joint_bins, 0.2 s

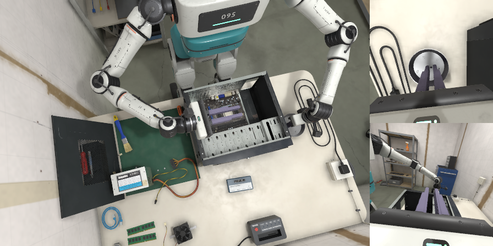R joints 52 52 -56 104 -38 49 -73, 445 -29 1045, -1 99 -14, 100 1 0, 18. L joints 60 46 -78 77 -108 75 31, 506 319 716, 0 0 -100, 0 -100 0, 12. Torso joints 344. Base. Camera 609 -259 1802, -22 5 -97, 24 97 -1

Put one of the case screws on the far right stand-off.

128 128 128 128 128 128 128 36 128 128 128 128 128 129 127 25 128 128 128 128
